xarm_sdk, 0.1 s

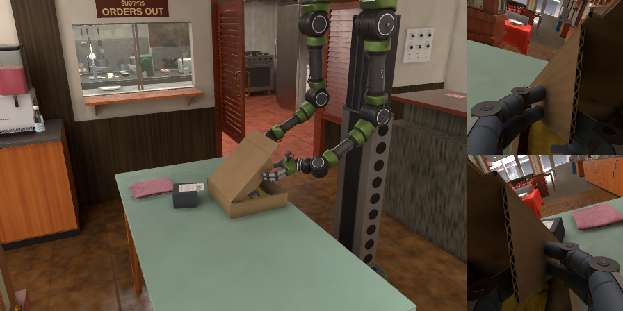R 528 -138 172, 97 13 -20, 9 -98 -20, 0, tips 0 -10 145, 12 6 146, -12 7 146. L 524 135 171, 97 -10 -20, -6 -98 21, 0, tips 0 9 145, 12 -7 146, -12 -7 146. Base. Camera 1192 1477 805, -34 -87 -34, -93 37 -2
right.set_servo_cartesian([528.1, -137.9, 171.9, -134.0, -73.6, -39.6])
right.set_gripper_position(0)
right.move_thumb(0.0, -9.5, 145.0)
right.move_index(11.5, 6.3, 146.0)
right.move_middle(-11.5, 6.7, 145.6)
left.set_servo_cartesian([523.6, 134.5, 171.0, 134.6, -73.1, 40.9])
left.set_gripper_position(0)
left.move_thumb(0.0, 9.2, 145.0)
left.move_index(11.5, -6.9, 146.5)
left.move_middle(-11.5, -6.9, 146.1)
base.move(0.0, 0.0, 0.0)

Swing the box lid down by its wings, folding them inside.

right.set_servo_cartesian([523.5, -136.5, 159.4, -127.0, -75.8, -44.4])
right.move_thumb(0.0, -3.3, 142.5)
right.move_index(11.5, 0.5, 143.6)
right.move_middle(-11.5, -0.4, 142.7)
left.set_servo_cartesian([519.4, 132.8, 160.5, 127.2, -75.4, 45.9])
left.move_thumb(0.0, 2.8, 142.4)
left.move_index(11.5, 1.0, 143.5)
left.move_middle(-11.5, 3.2, 141.9)
base.move(0.1, 0.1, 0.0)
